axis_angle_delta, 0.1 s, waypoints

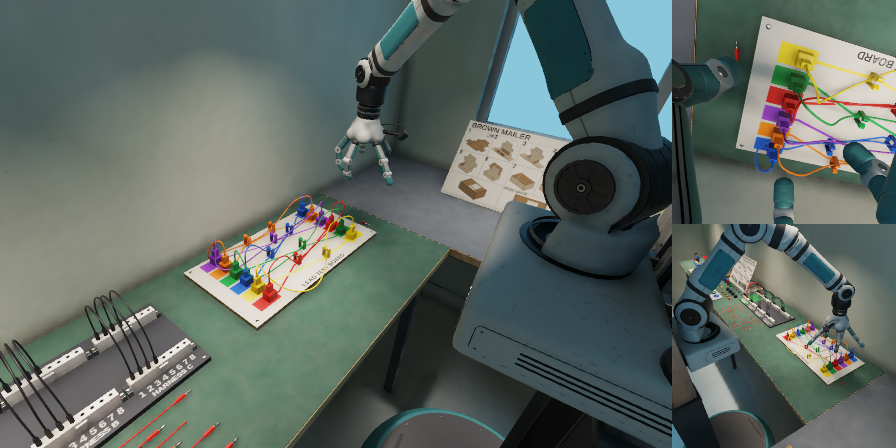R 545 -282 983, 0 0 -100, 69 73 0, 99, tips 0 -58 147, 113 -36 129, 34 46 147, -34 46 147, -113 -37 129. Base. Camera 162 532 1367, 41 -74 -54, -85 -52 7

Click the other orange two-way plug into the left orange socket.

done
